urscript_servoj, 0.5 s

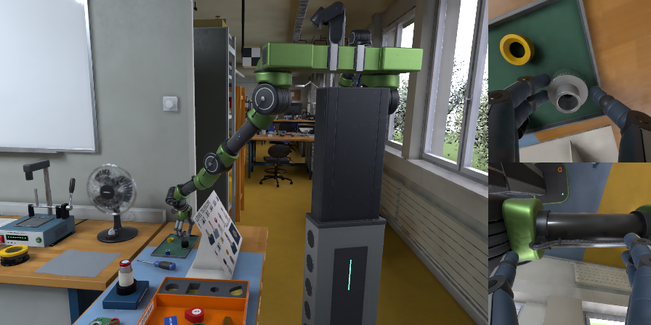R joints 6 80 133 4 108 -4, 236 -244 1625, 0 0 -100, 100 0 0, 126, tips 0 -75 146, 12 74 147, -12 74 147. L joints 46 38 23 45 -67 71, 512 561 872, 0 0 -100, 74 -67 0, 48, tips 0 33 146, 12 -32 147, -12 -32 147. Torso joints 828. Base. Camera -1138 555 1558, 97 -18 -18, -18 -98 1
servoj([0.1106, 1.3919, 2.3191, 0.0750, 1.8773, -0.0622]) # right
rq_move(0) # right
set_thumb([0.000, -0.075, 0.146]) # right
set_index([0.012, 0.074, 0.147]) # right
set_middle([-0.012, 0.074, 0.147]) # right
servoj([0.7993, 0.6626, 0.3956, 0.7789, -1.1643, 1.2435]) # left
rq_move(158) # left
set_thumb([0.000, 0.033, 0.146]) # left
set_index([0.012, -0.032, 0.147]) # left
set_middle([-0.012, -0.032, 0.147]) # left
set_torso([0.828])
set_base([0.000, 0.000, 0.0000])

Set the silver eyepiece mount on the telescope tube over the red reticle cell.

servoj([0.1092, 1.3920, 2.3191, 0.0744, 1.8769, -0.0608]) # right
set_thumb([0.000, -0.074, 0.146]) # right
servoj([0.8005, 0.6858, 0.3367, 0.7897, -1.1381, 1.2145]) # left
rq_move(202) # left
set_thumb([0.000, 0.014, 0.141]) # left
set_index([0.012, -0.017, 0.144]) # left
set_middle([-0.012, -0.017, 0.144]) # left
